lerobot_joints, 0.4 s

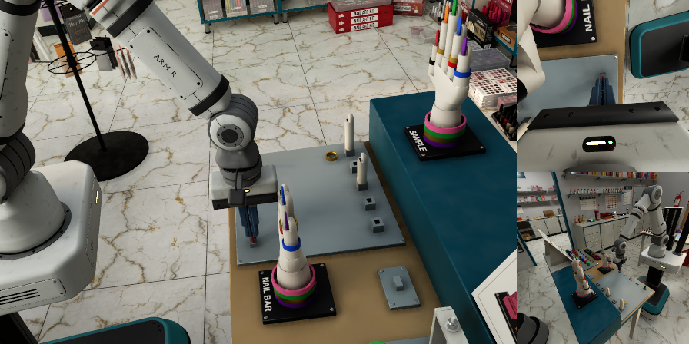R joints 18 25 122 0 34 80, 476 -136 39, 0 0 -100, -99 14 0, 1. Torso joints 421. Camera 430 -781 649, 9 79 -60, 97 -20 -12
{"j1.pos": 17.9, "j2.pos": 24.9, "j3.pos": 121.7, "j4.pos": -0.5, "j5.pos": 33.5, "j6.pos": 80.4, "grip.pos": 1, "t1.pos": 421.4}

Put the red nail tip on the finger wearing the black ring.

{"j1.pos": 18.4, "j2.pos": 20.2, "j3.pos": 119.2, "j4.pos": -0.4, "j5.pos": 40.6, "j6.pos": 79.9, "grip.pos": 0, "t1.pos": 421.4}
